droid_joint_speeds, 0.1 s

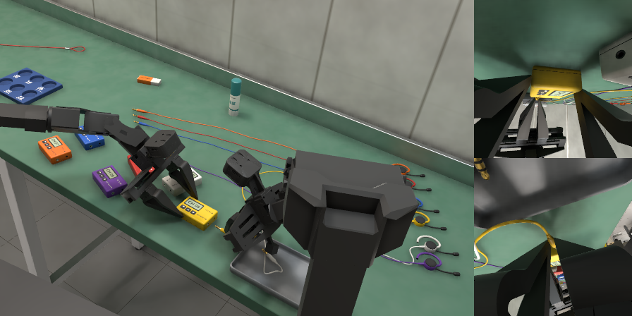R joints 15 8 127 62 41 -110, 389 -258 29, 14 64 -76, -98 22 0, 5. L joints 53 61 39 40 43 -69, 414 -157 22, 3 -77 -64, 98 -11 18, 46. Camera -169 -465 659, 74 27 -62, 41 -91 8

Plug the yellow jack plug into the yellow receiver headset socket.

[0.07, 0.09, -0.03, 0.09, -0.07, 0.00, 1.00, 0.00, 0.00, 0.00, 0.00, 0.00, 0.00, 0.45]
